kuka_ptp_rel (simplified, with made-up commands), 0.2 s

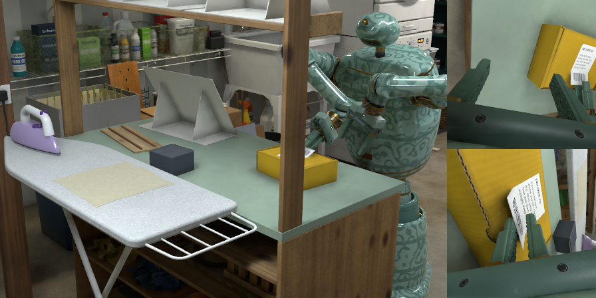R joints 130 -5 -122 118 -162 102 14, 512 25 919, 85 -2 -53, 53 -1 85, 14. L joints 135 57 -115 95 -84 83 11, 564 270 1002, 17 -38 -91, 1 -92 38, 78. Torso joints 216. Base. Camera 2065 1554 1614, -58 -75 -31, -79 61 0

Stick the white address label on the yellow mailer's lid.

R: PTP_REL {A1 1.66, A2 -1.55, A3 -0.68, A4 1.24, A5 1.62, A6 -0.54, A7 2.68}
L: PTP_REL {A1 -0.33, A2 0.02, A3 -0.07, A4 0.00, A5 0.01, A6 -0.30, A7 0.01}
SET_torso({t1 1.9})
